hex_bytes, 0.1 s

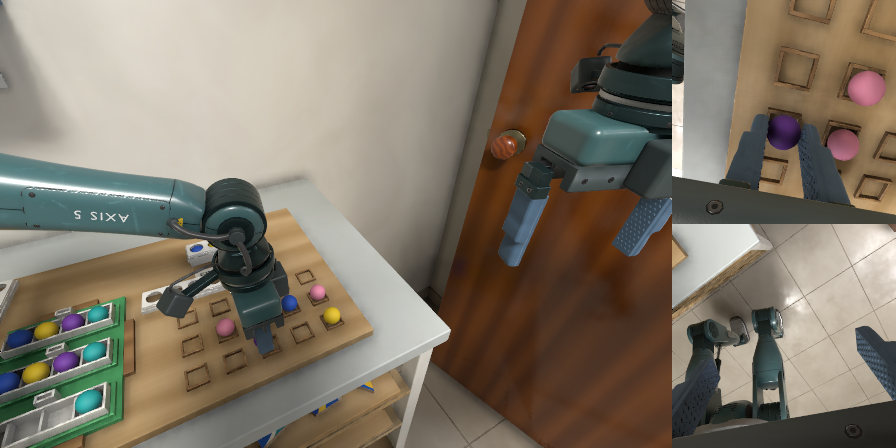R 222 193 235, 0 100 0, 99 0 12, 110. L -107 398 283, 0 100 1, -45 -1 89, 26. Base. Camera 449, 0 58 81, 100 0 0

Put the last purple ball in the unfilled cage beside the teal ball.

8008008008008008000008E78107B3800800800C8B800800800
